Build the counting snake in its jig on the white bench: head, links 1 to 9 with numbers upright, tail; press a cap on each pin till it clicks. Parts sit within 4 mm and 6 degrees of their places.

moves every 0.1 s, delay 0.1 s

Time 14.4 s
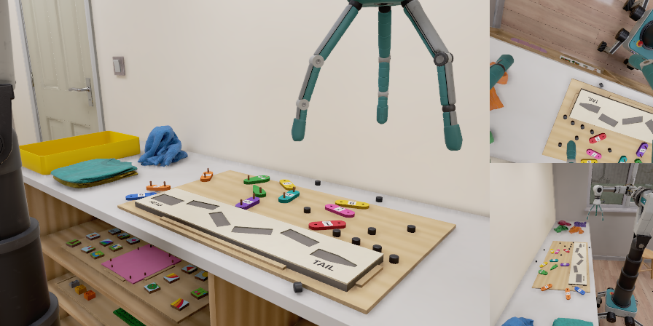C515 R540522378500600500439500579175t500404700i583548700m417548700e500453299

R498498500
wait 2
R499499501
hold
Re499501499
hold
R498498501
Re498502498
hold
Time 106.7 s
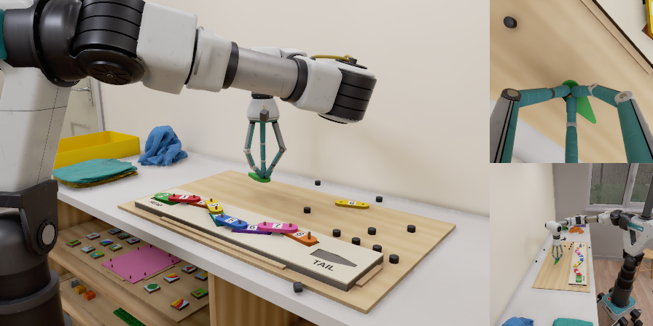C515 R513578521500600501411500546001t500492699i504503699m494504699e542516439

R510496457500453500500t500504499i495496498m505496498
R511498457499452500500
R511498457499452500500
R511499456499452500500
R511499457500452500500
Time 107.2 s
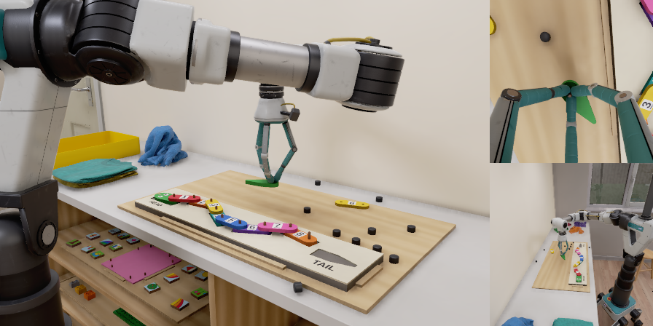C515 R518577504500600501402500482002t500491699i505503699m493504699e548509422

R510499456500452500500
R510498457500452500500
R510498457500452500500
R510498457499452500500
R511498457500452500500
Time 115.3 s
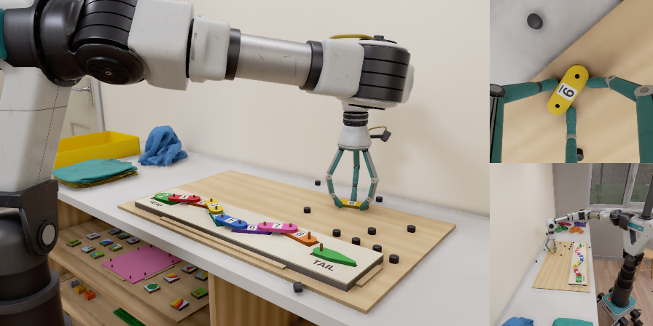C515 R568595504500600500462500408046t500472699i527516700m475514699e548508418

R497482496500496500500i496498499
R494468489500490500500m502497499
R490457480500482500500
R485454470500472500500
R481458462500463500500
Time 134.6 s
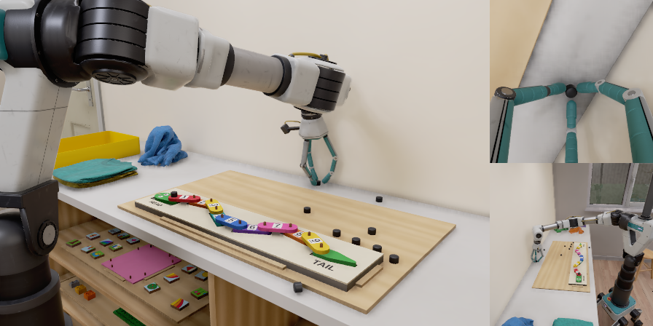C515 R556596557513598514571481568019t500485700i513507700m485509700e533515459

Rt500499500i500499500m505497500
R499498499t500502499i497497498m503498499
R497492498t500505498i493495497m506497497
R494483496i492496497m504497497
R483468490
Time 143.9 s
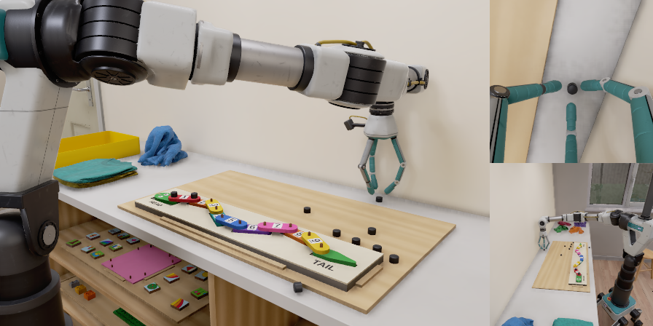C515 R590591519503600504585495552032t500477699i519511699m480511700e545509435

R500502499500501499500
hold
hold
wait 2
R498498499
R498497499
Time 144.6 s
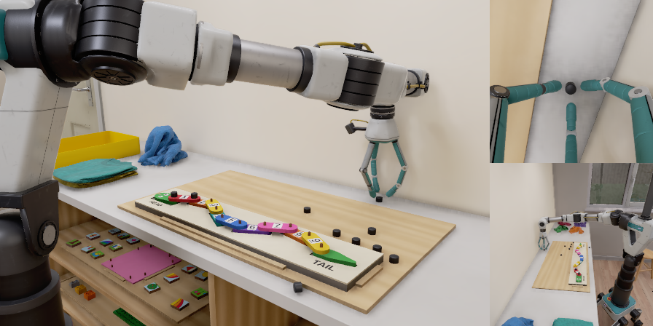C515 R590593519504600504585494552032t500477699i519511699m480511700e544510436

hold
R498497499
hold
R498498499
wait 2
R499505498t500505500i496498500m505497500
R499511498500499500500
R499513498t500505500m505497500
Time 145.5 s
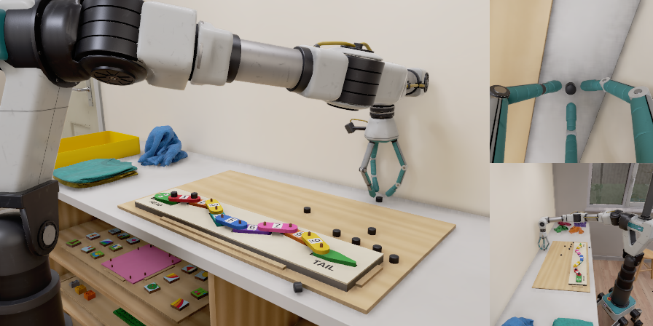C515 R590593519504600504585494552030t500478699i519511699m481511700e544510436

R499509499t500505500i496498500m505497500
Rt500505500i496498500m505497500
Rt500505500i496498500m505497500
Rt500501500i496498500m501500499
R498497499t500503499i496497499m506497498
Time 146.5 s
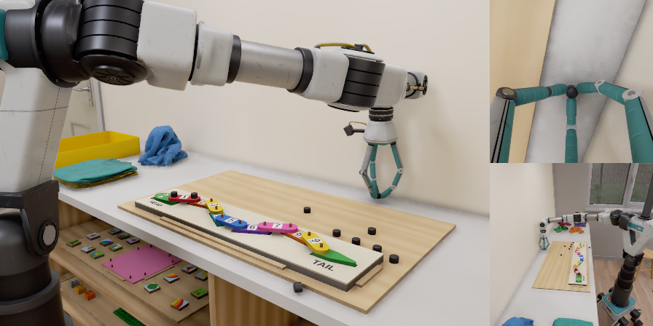C515 R589593518504600504585494552014t500487699i513508700m490506699e545510435

R435458487
R425471485
R421483484499500501500
R419493483498500502500
R419497483
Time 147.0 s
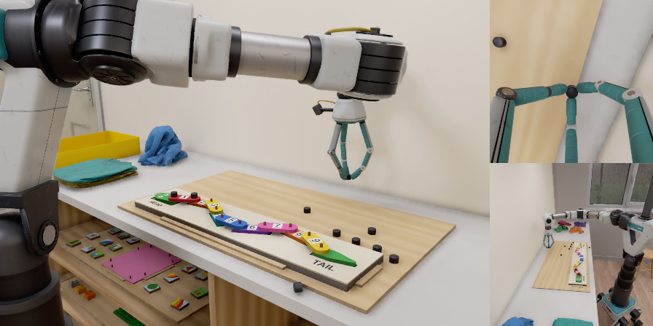C515 R565579515504600505585494552014t500487699i513507700m490506699e548505422

R419499483
R419498484499500502500e500499499
R419498484e499500504
R419499484498500502500m504497499
R419499484
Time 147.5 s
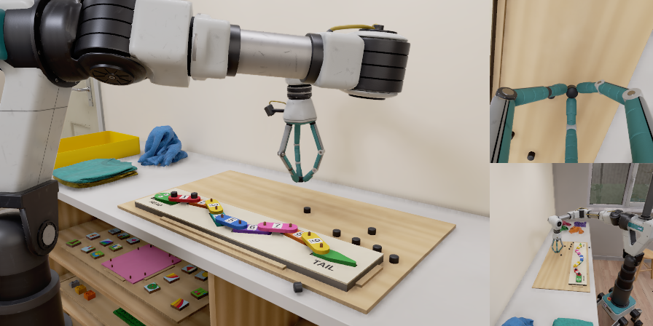C515 R533578509503600503585496552014t500487699i513507700m490506699e549504420

R420500483
R420501483
R420503484499500502500
R424505485
R430507486
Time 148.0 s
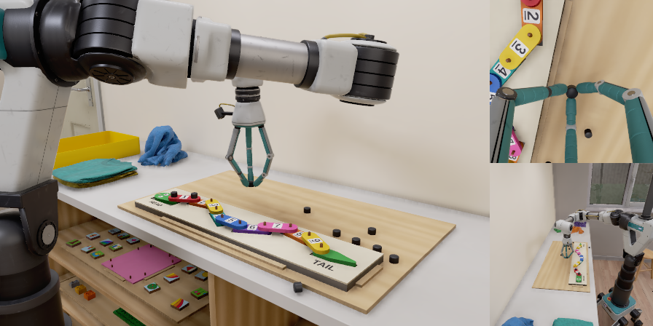C515 R501579504502600502585498552014t500487699i513507699m489506700e547508428

R444507488499500501500
R460505491
R477503495
hold
hold
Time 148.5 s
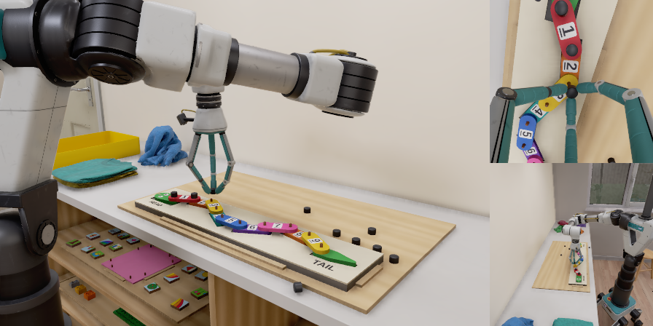C515 R480581500500600501585499552014t500487699i513507699m489506700e543514438

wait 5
R499499499
hold
Ri494497498m505498499
R499499499
hold
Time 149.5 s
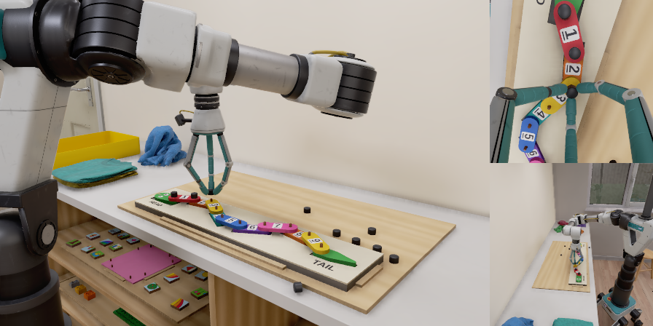C515 R479582500500600500585500552014t500487699i513508699m489506700e543515439

hold
R500502499
R500505499499500500500
R500508499
R499508499
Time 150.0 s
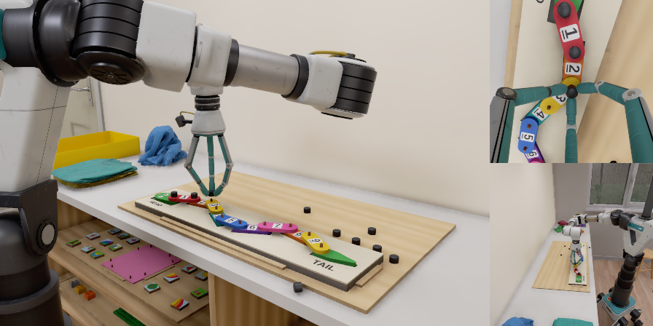C515 R479583500500600500585500552014t500487699i512508699m489506700e543515438

R499508500
R499507500
hold
R499502499
hold
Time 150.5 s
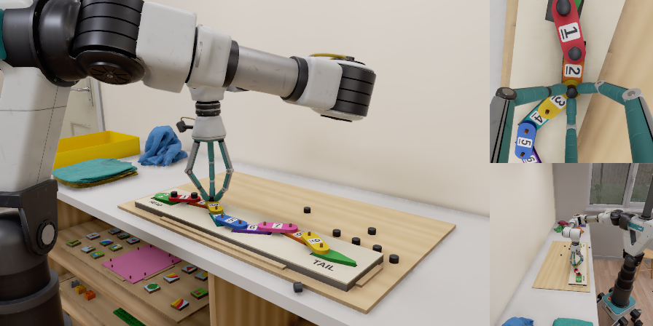C515 R479586500500600499585501552014t500487699i512508699m489506700e543516438

hold
hold
R499500499t500502500i496497499m503498499
Rt500501500i499499500m501499500
Rt500499500i500501500m499500500
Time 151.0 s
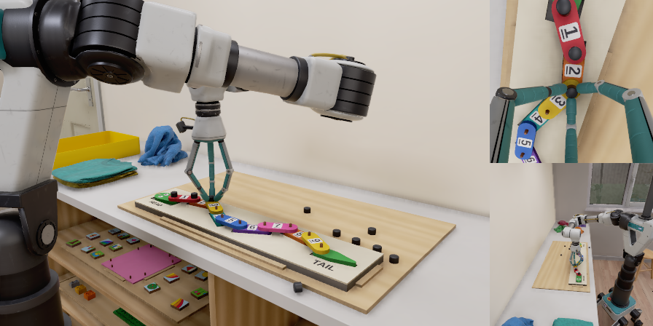C515 R479586500500600500585500552014t500486699i513507699m489506700e543516438

R499499499i501501500m499501500
R499497499t500498500i502501500m498501500
R499493500t500498500i502502500m498502500
R500488501t500494500i505503500m494504500
R502485502m493504500
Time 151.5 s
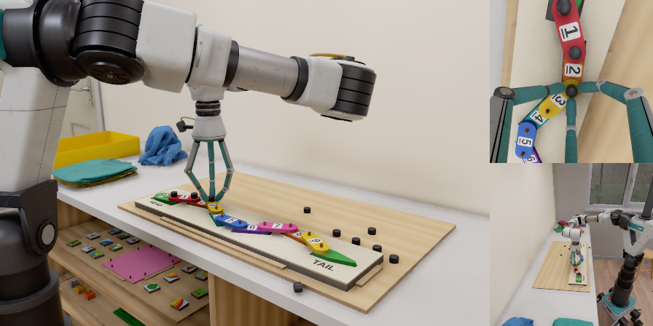C515 R479585500500600499585500552020t500483699i515509700m487507700e543516438

R507487505t500496500
R511491508t500498500
R511497508e503493496
R509503506m500500499
R505507503
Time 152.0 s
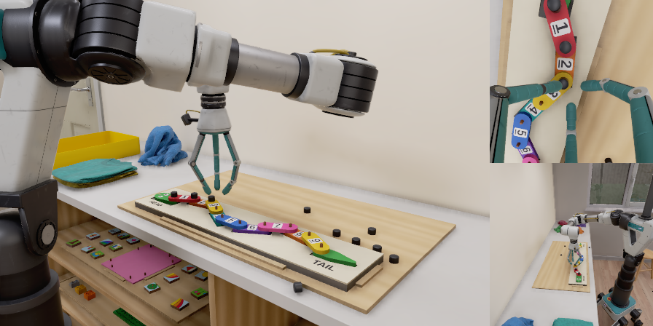C515 R483582502500600499585501553032t500478699i519511700m480511700e543514438

R502510501
R500511500
R500512500
R500512500
hold
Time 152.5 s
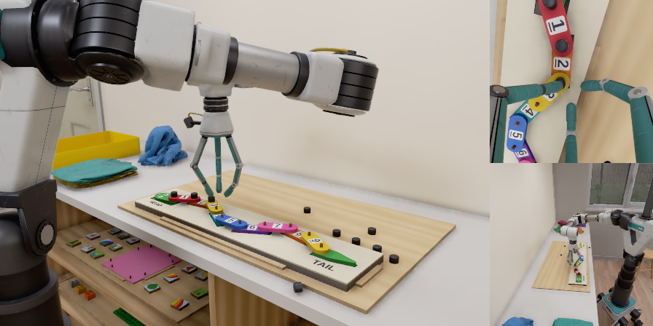C515 R483584503499600499585501553031t500479698i519511700m481511699e543514437

Rt500498503
Rt500497503
Rt500497504
Rt500496503
R501507500t500496504
R501500500t500495503
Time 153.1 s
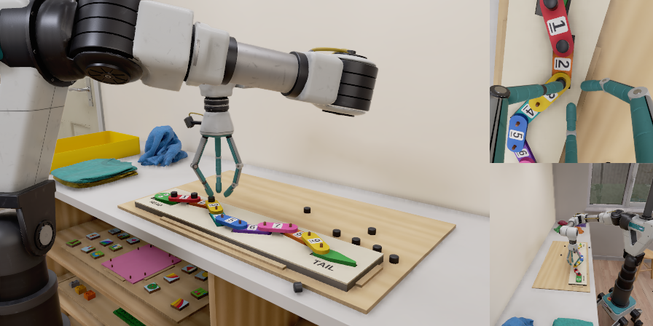C515 R483584503498600499585502553030t500480698i519511700m481511699e543514437

R502491500t500495503
R503482499
R510478497
R522481496t500502499
R540490495t500503498
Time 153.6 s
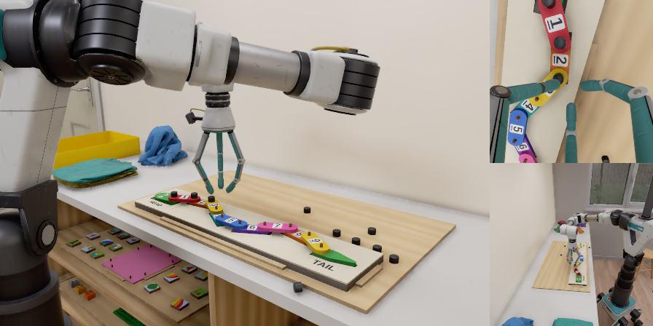C515 R485580503499600499585501553034t500475702i519511700m481511699e544512437

R558496494
R571498493
R578498492
R580501492
R579506492
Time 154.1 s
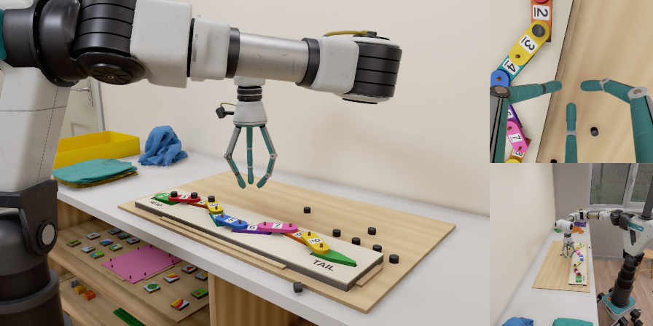C515 R507578500499600499585501552032t500478700i519511700m481511699e548506422

R572515493
R562526494
R544531495
R526529496
R512520497
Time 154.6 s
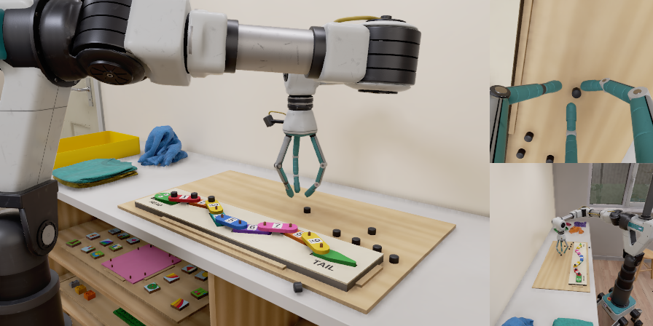C515 R535585497499600499585501552032t500478700i519511700m481511699e550501410

hold
hold
R499500500
hold
hold
hold
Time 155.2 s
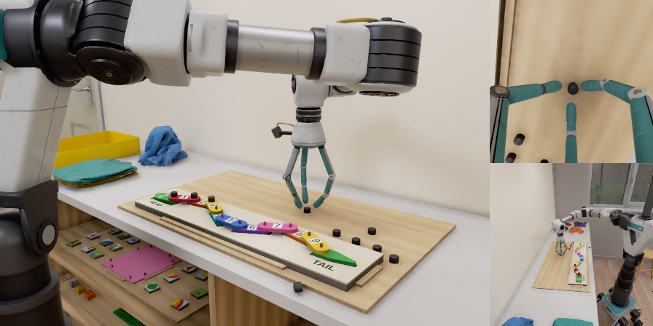C515 R538591497500600499585500552032t500478700i519511700m481511699e550502410

R499505500501501500500t500503500i498498500m502499500
R500510501t500505500i496497500m504498500
R500512500t500505500i496497500
R500509500t500505500i495498500m504498500
R499504500500500499500t500505500i495498500m504498500
R499500499t500505500i495498500m504498500
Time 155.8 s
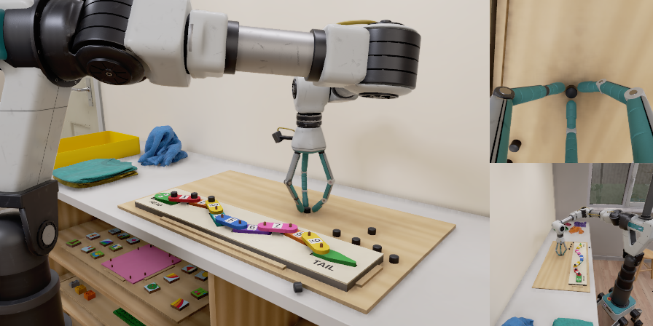C515 R538594497500600500586500552021t500484700i514508700m485509699e549503410

Rt500505500i496497500m504498500
R499497499t500501500i499498500m501500500
R497491499t500504498i494496497m505497498
R494482498
R483469496t500506498i493496497m506496498
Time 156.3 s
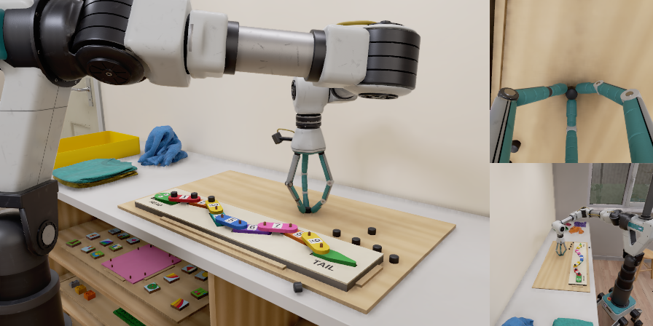C515 R538594497500600500586500552015t500487700i512507700m487508700e549503410

R470460493
R453462490
R439470487
R431482485
R427491484
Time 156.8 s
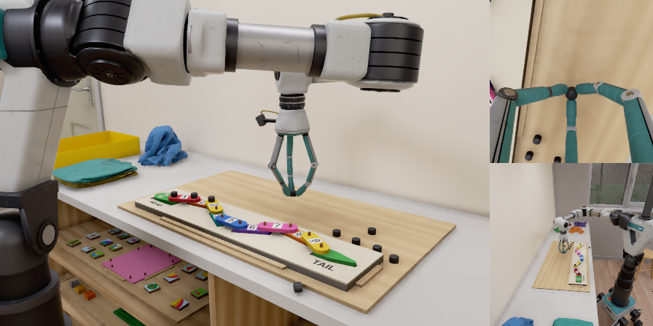C515 R526581495501600500586499552014t500488699i511507699m487507699e550501409

R426496483e498507519
R426498483
R429501484
R435504485
R448505488
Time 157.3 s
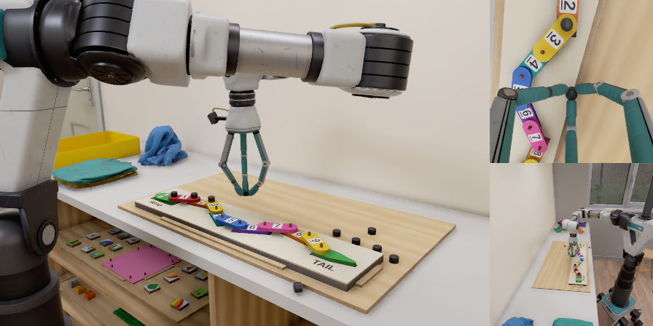C515 R497580489501600500586499552014t500488699i511507699m487507699e549504418

R463505491
R479503494
R490502497i494497499
R495500498500500501500
hold
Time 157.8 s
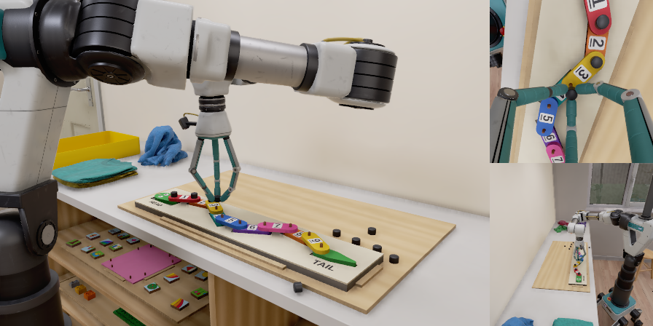C515 R483582487501600500586499552014t500488699i511507699m487507699e547509426

hold
hold
R499500500
R498501501
R498503501
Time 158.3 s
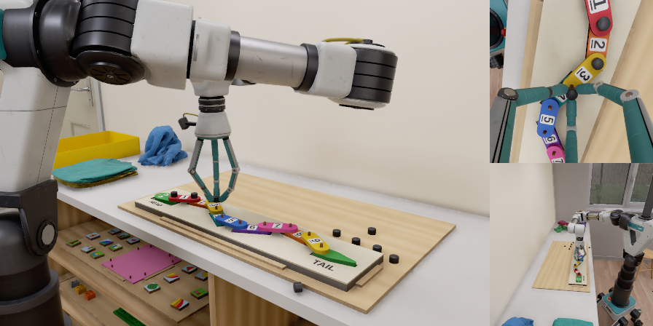C515 R483582487500600500586500552014t500488699i511508700m487507699e547509426

R498505500
R498506499
R499507499
R499507499t500504499i493496497m507496498
R499507500
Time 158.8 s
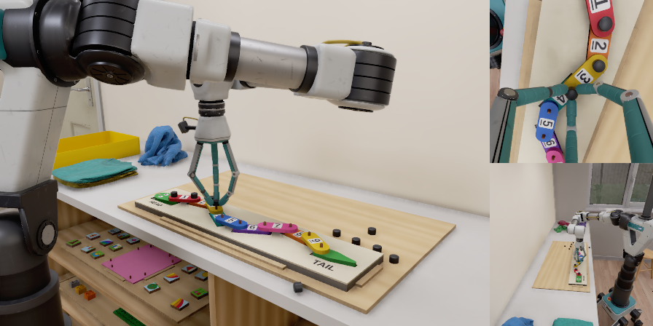C515 R482584487500600500586500552014t500488699i511508700m487507699e547510426

hold
hold
R499500499
hold
hold
Rt500502500i497498499m504498499
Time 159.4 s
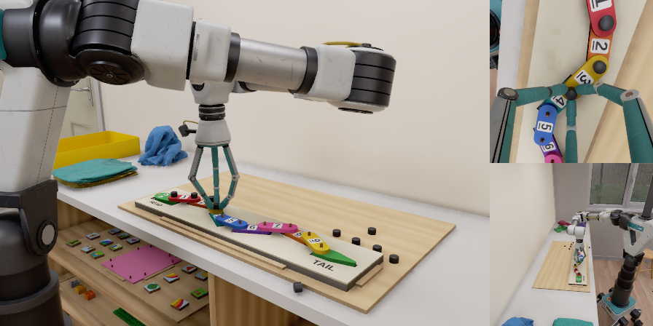C515 R482586487500600500586500552014t500487699i510507700m487507700e547511426

R499500499t500501500i499500500m499500500
Rt500499500i501500500
R499499499t500498500i501501500m498501500
R499496499t500497500i502501500m498501500
R499493500t500497500i503501500m498502500
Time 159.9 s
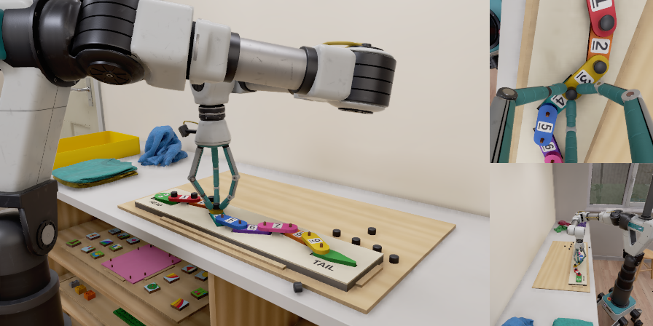C515 R482586487500600500586500552018t500485700i512508700m486508700e547511426

R500488500t500493500i507504500m494504500
R502485502i507503500m496503500
R508487504
R512491507
R513498507
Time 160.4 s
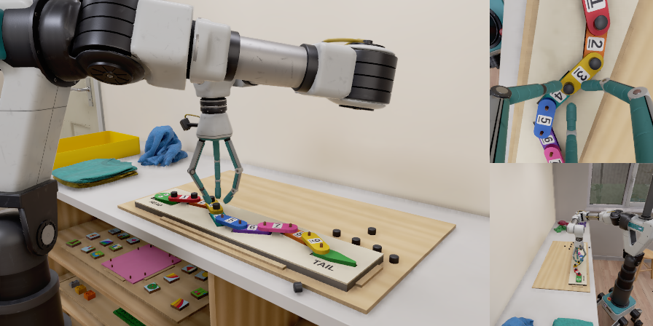C515 R484582488500600500586500552032t500478700i519512700m480511700e547510426

R510503505
R506508503
R502511501
R500511500
R500513500t500499500
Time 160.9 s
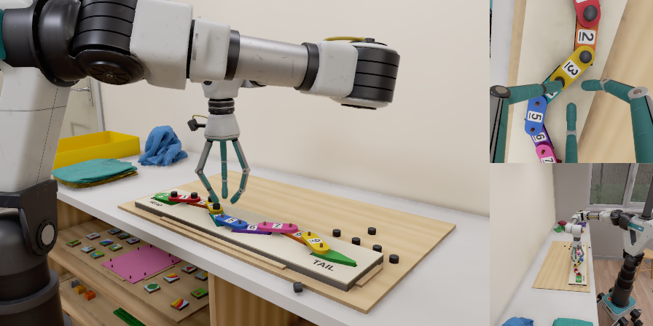C515 R487584489499600500586500552032t500478699i520512700m480511700e547509424

R500512500
Ri500499499
Rt500497502
Rt500496503
hold
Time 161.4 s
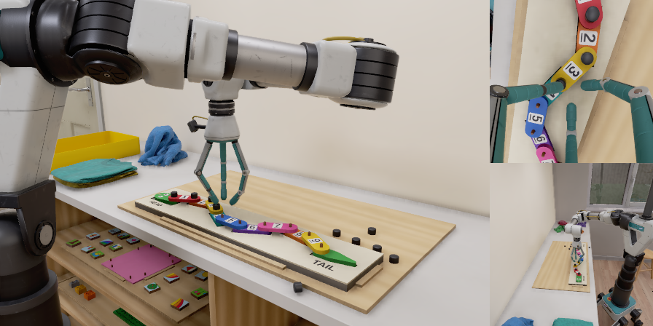C515 R487584489498600500585502552031t500480697i520511699m480511700e547509424

Rt500495504
R501506500
R501499500t500494504
R502490500t500494504
R503479499t500494503
R509474496501501498500
